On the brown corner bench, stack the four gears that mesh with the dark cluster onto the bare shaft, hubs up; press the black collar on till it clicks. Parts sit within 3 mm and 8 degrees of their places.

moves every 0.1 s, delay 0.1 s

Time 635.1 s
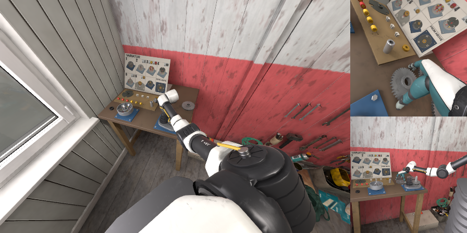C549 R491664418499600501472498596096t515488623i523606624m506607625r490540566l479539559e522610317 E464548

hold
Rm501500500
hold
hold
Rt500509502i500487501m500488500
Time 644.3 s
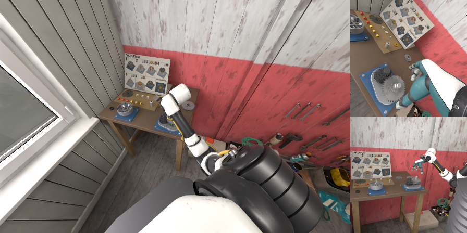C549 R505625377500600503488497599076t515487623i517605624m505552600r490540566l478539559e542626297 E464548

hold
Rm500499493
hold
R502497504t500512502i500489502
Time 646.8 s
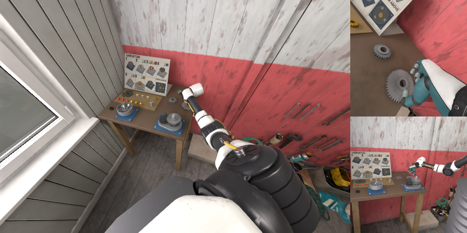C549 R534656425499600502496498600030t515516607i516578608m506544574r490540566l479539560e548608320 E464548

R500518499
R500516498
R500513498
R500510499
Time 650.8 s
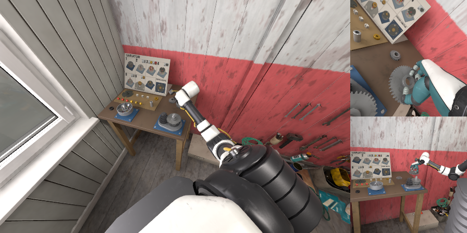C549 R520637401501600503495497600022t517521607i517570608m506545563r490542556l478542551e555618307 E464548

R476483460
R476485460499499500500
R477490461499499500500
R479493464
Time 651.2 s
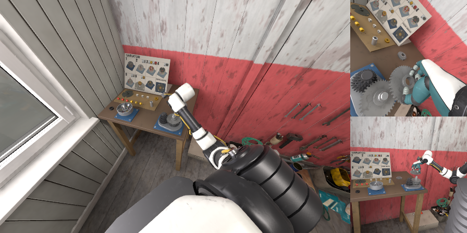C549 R512632386501600502494498600022t517521607i517570608m506545563r490542556l478542551e548624299 E464548

R483497471
R487498478
R493498488
hold
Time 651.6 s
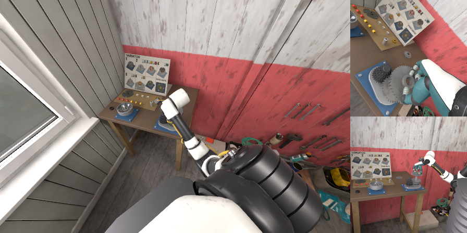C549 R506632376501600502494498600022t517521607i517570608m506545563r490542556l478542551e540628293 E464548

hold
hold
hold
hold
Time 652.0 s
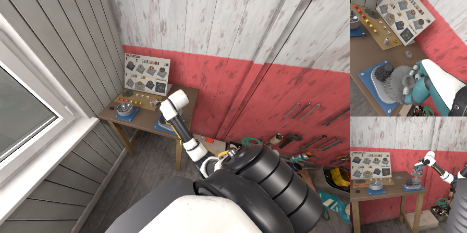C549 R505632376501600502494498600022t517521607i517570608m506545563r490542556l478542551e540628293 E464548

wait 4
R499503499499499503500
R500509500498499505500
R501512500498499505500
R501509500499499503500
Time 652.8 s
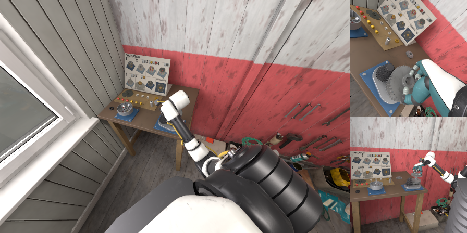C549 R505635376497600500493500600022t517521607i517570608m506545563r490542556l478542551e545628292 E464548

R499506499
R499504499
R499504498
R500503499
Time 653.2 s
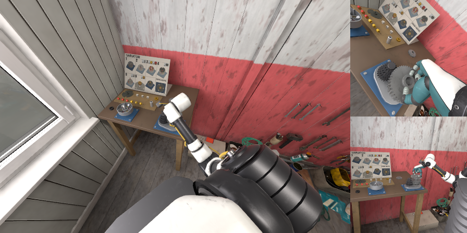C549 R505639376495600499492500600022t517521607i517570608m506545563r490542556l478542551e546629291 E464548

hold
R500498499
hold
hold
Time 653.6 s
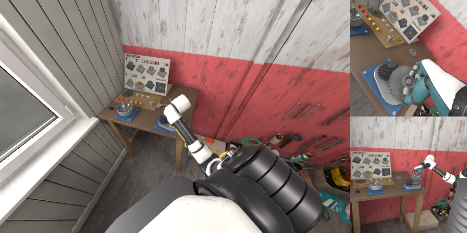C549 R505640376495600500492500600022t517521607i517570608m506545563r490542556l478542551e546629290 E464548

hold
R500498498500500501500
R500500498500501501500
R500502498500501501500
R499502498
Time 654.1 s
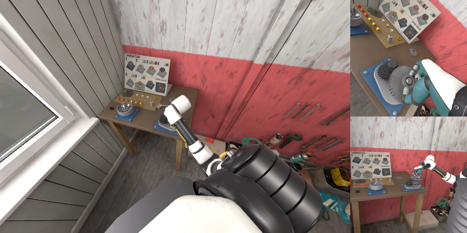C549 R505642376494600500493500600022t517521607i517570608m506545563r490542556l478542551e547629290 E464548

R499502498
R500501499
hold
hold
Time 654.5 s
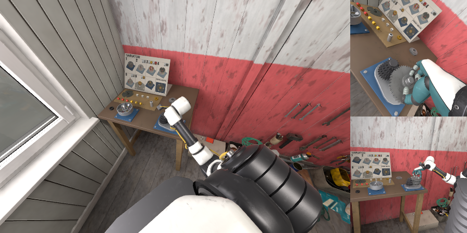C549 R505644376493600499493500600022t516521607i517570608m506545563r490542556l478542551e547629289 E464548

hold
R499498498t500510497i502491496
Rt500501500i500499500
Rt500498500i500502500
Rt499495500i499504500
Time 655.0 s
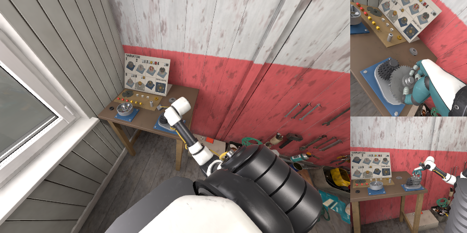C549 R505643376493600500493500600023t516520608i517572609m506545563r490542556l478542551e547629289 E464548

Rt499492501i499508499m500499503r500499502l500499501
R500499499t499495500i499508498m500500506r500497503l501497503
Rt500499499i500504499m500500506r500499506l500499504
Rm500500506r500499504l500499503
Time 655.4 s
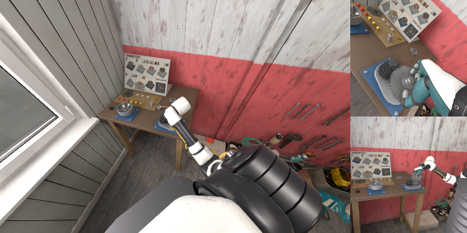C549 R505643376493600500493500600033t515514608i516580607m506544568r490540559l478540553e547629289 E464548

R500494499500501500500i500498500m500499505r500500503l500499506
R500486499501503501500m500499504r500500502
R499478499502506502500r500500502
R499475499504511503500r500500502l501500501
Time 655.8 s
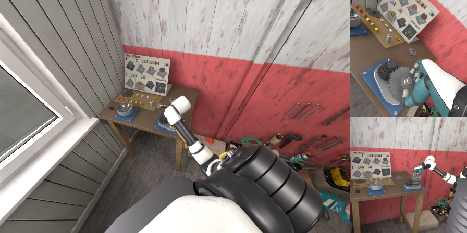C549 R505639376492600501497499600030t516515607i516578607m506543574r490540563l478539559e546629290 E464548

R498474499505514504500r500500502
R498473500505516505500r500500502
R497474502505516505500
R496476504505516505500
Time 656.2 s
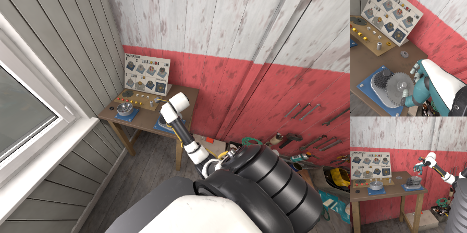C549 R505629377487599510517492598030t516515607i516578607m506543574r490540565l479539559e540629291 E464548

R494482506504513504500
R494488507503510503500
R495494505502506502500
hold
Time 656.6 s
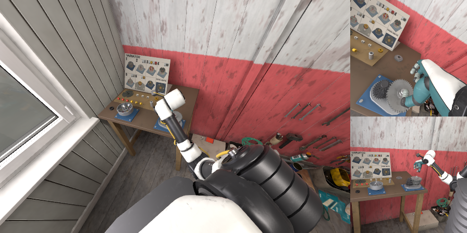C549 R503625380484597516531490594030t516515607i516578607m506543574r490540566l479539559e533629292 E464548

hold
hold
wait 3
R500499500
hold
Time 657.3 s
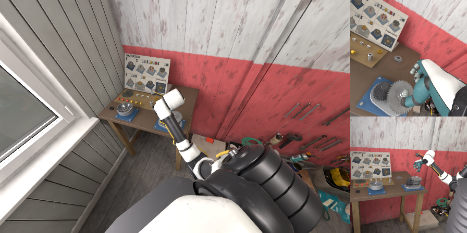C549 R503625380484597517532489594030t516515607i516578607m506543574r490540566l479539559e532628292 E464548

hold
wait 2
B504501503
B511504508
B519507513
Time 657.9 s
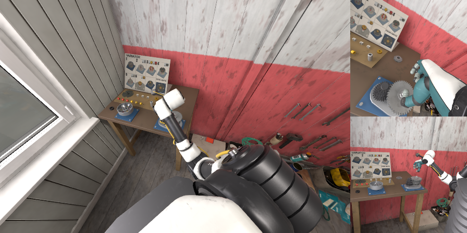C548 R502625381484597517532489594030t516515607i516578607m506543574r490540566l479539559e531629293 E464548

B526510519
B533513524
R497499500 B540516528
B545518532
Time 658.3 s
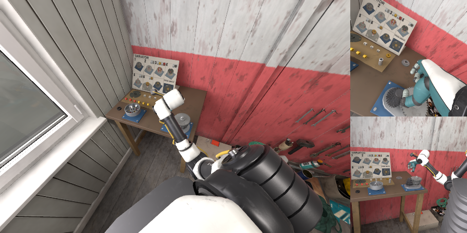C549 R502625381484597517532489594030t516515607i516578607m506543574r490540566l479539559e528628294 E464548

R498499500 B547519534
B550520536
B550520536
B550520537
